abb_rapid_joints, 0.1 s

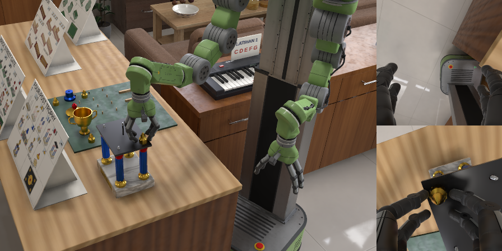R joints 0 17 36 64 110 160 148, 577 -192 972, 0 1 -100, 79 -61 0, 31, tips 18 -24 146, 18 24 147, -18 23 146, -18 -23 147. L joints 10 -32 57 89 117 151 -163, 383 252 908, 0 0 -100, 0 -100 0, 126, tips 18 74 147, 18 -74 147, -18 -74 147, -18 74 147. Torso joints 763. Base. Camera 1532 731 1956, -65 -49 -58, -63 78 4
T_ROB_R: MoveAbsJ [-0.3,17.3,35.6,64.4,110.3,159.7,147.9], vmax, fine, tool0;
T_ROB_R: g_MoveTo 31.3;
T_ROB_R: Set_thumb [18.5,-23.6,146.4];
T_ROB_R: Set_index [18.4,23.8,146.7];
T_ROB_R: Set_middle [-18.4,22.7,146.3];
T_ROB_R: Set_ring [-18.4,-22.8,146.6];
T_ROB_L: MoveAbsJ [10.3,-32.3,56.9,89.3,117.5,150.9,-162.8], vmax, fine, tool0;
T_ROB_L: g_MoveTo 126.1;
T_ROB_L: Set_thumb [18.4,74.0,146.6];
T_ROB_L: Set_index [18.4,-74.1,146.5];
T_ROB_L: Set_middle [-18.4,-74.1,146.5];
T_ROB_L: Set_ring [-18.4,74.1,146.5];
Set_torso [763.3];
Set_base [0.0,0.0,0.0];

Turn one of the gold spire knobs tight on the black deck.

T_ROB_R: MoveAbsJ [0.1,17.5,39.0,58.8,114.8,154.7,124.0], vmax, fine, tool0;
T_ROB_R: g_MoveTo 31.9;
T_ROB_R: Set_thumb [18.5,-23.5,146.4];
T_ROB_R: Set_index [18.4,23.4,145.9];
T_ROB_R: Set_middle [-18.4,23.1,146.4];
T_ROB_R: Set_ring [-18.4,-23.2,146.8];
Set_base [0.1,0.0,0.0];
